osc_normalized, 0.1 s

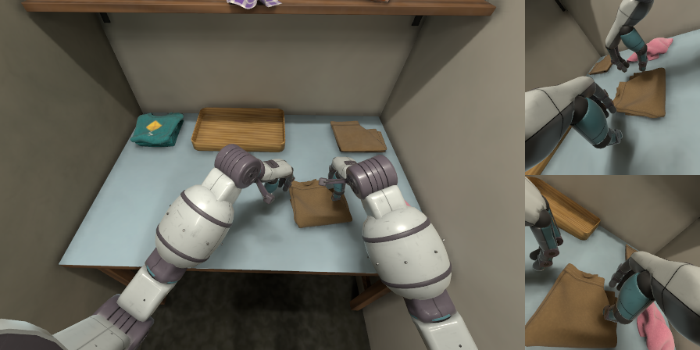R 597 -195 899, 5 0 -100, 100 -5 5, 46, tips 21 26 153, 30 91 154, 6 94 154. L 567 -9 901, 5 -4 -100, -76 64 -6, 39, tips 21 -28 153, 30 -88 155, 6 -88 155. Base. Camera 123 6 1529, 63 5 -78, 8 -100 0

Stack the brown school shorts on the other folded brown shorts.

[-0.049, -0.032, -0.009, -0.002, -0.009, -0.029, 0.38, 0.000, 0.006, 0.001, 0.000, -0.007, 0.000, 0.000, -0.010, -0.002, -0.053, -0.080, -0.016, -0.007, 0.000, 0.015, 0.35, 0.000, 0.000, 0.000, 0.000, 0.000, 0.000, 0.000, 0.000, 0.000, 0.000, 0.000, 0.000]
